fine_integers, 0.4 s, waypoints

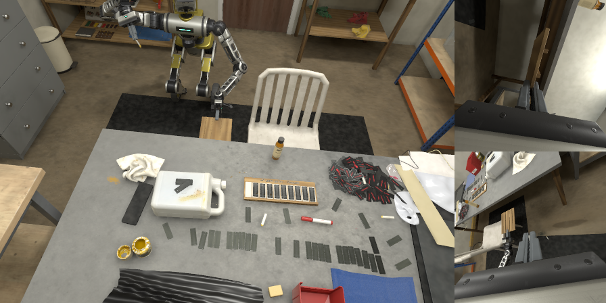R 461 -193 961, 61 37 -70, 12 -91 -39, 1. L 626 294 562, 100 7 0, 0 0 100, 5. Base. Camera 1799 446 1848, -59 -4 -81, -12 99 4
46123,-19313,96124,-25643,315,-9173,138,62615,29357,56156,11748,12682,12593,537,0,0,0

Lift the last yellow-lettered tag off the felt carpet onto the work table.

46157,-19330,92422,-25646,321,-9171,22,62590,29370,52574,11705,12628,12639,12,17,0,0
